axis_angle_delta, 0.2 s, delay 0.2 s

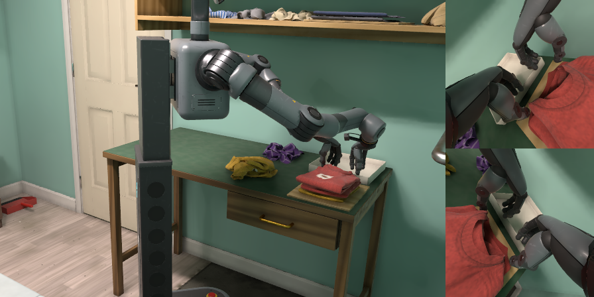R 667 -62 78, 1 0 -100, 33 94 0, 39, tips 17 19 124, 26 75 125, 6 75 125, -15 75 121. L 593 20 77, 1 1 -100, -96 -27 -1, 40, tips 17 -19 124, 26 -75 124, 6 -75 124, -15 -75 121. Base. Camera -260 -1503 637, 25 92 -29, 97 -25 3

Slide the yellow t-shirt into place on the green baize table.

right position: 1.1 0.0 2.6; rotation: 0.02 -0.98 -0.18 0.2; gripper: 3.9; thumb: 0.0 0.0 0.0; index: 0.0 0.0 0.0; middle: 0.0 0.0 0.0; ring: 0.0 -0.1 0.0
left position: 0.0 1.0 2.6; rotation: -0.29 -0.80 -0.53 0.1; gripper: 4.0; thumb: 0.0 0.0 0.0; index: 0.0 0.0 0.0; middle: 0.0 0.0 0.0; ring: 0.0 0.0 0.0
